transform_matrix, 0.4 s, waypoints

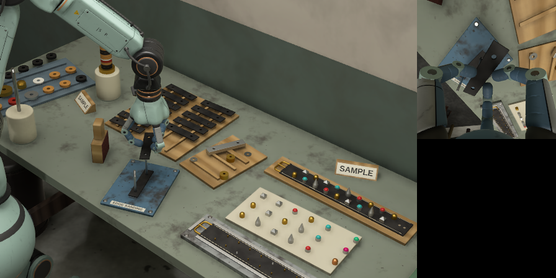R 274 -266 99, 0 1 -100, 58 -81 0, 25, tips 0 -26 133, 14 10 131, -14 10 130. Base. Camera -756 -1236 1133, 65 49 -58, 62 -78 2
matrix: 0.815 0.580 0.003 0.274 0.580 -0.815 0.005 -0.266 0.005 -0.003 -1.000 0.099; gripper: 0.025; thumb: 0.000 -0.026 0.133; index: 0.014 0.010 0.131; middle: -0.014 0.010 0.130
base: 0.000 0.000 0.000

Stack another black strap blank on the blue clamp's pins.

matrix: 0.939 0.345 -0.009 0.230 0.345 -0.939 0.007 -0.283 -0.006 -0.010 -1.000 0.097; gripper: 0.010; thumb: 0.000 -0.022 0.131; index: 0.013 0.008 0.129; middle: -0.013 0.008 0.129
